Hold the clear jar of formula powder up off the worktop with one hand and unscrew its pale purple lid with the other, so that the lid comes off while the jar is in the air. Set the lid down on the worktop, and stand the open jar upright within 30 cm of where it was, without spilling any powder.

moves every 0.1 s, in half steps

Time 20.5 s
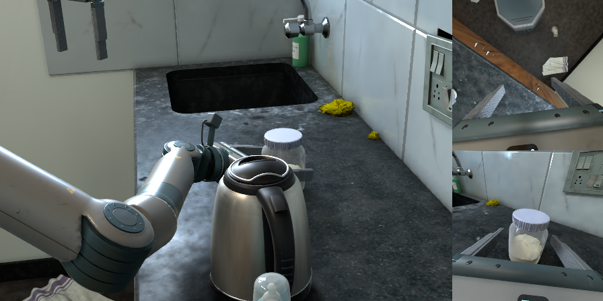C524 R525637540581528552554500416128e451608422 L408591597500600500420500561128e323532600

hold
hold
R498496500500500500460
R498496500500500500460
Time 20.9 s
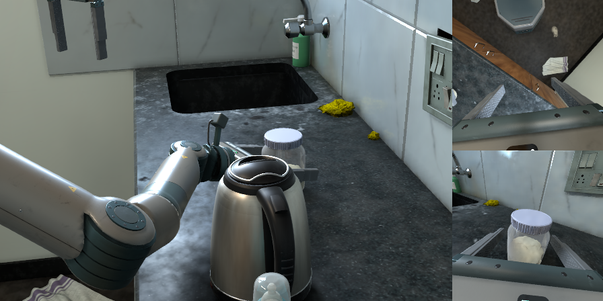C524 R527638541581528552554500416123e451608424 L408590597500600500420500561128e323532600

R498496500500500500460
R498496500500500500460
R498498500500500500490
R498498500500500500490
R498498500500500500490
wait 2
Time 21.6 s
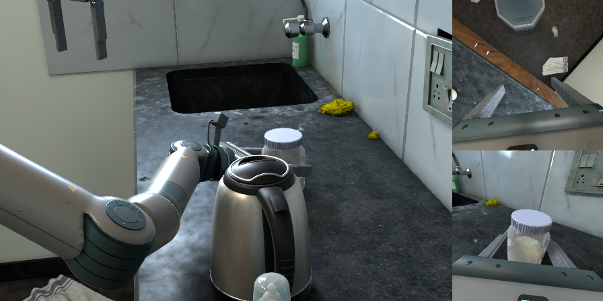C524 R527638541581528552554500416087e451608424 L408590597500600500420500561128e323532600

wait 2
R494480501 L503498496500504500500
R487464506 L509500493500506500497
R465452518 L516500490500510498500
R440454533 L520502487500514498500
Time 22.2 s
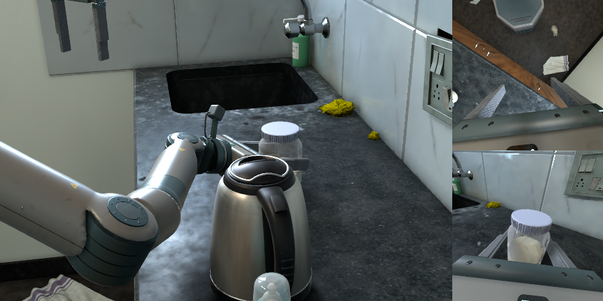C524 R524634542581528552554500416087e452607424 L411591597500600500423500563125e325532599

R417462547500494500500 L525502486500516498500
R405472557500490500500 L529504485500518500496
R401480561500484500500 L532506481500520500500
R398484562500480500500 L534506479500520500497
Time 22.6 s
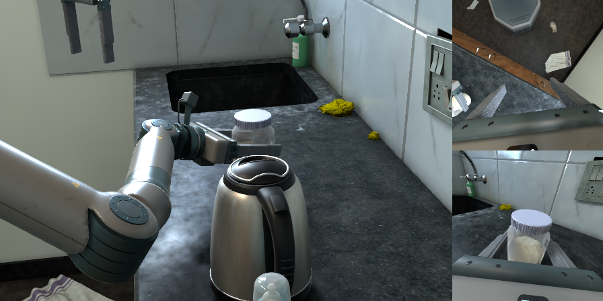C524 R510630551578528556559500419087e451608428 L416592594500600500430500571118e330533595

R398486562502478498500 L534506481500520500500
R396486562502478498500 L532506481500520498500
R396486564500478500500 L531504483500520498500
R396488564500478500500 L531504483500520498496
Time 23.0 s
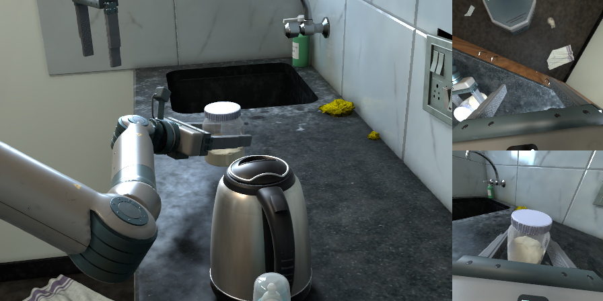C524 R493628561570528565568500427087e450611431 L421593591500600499438500579114e335534591

R398486564500478500500 L534504481500520500500
R396488562500478500500 L534504481500520500500
R396486562500478500500 L534504481502520500500
R396484562500478500500 L533502483502520498495
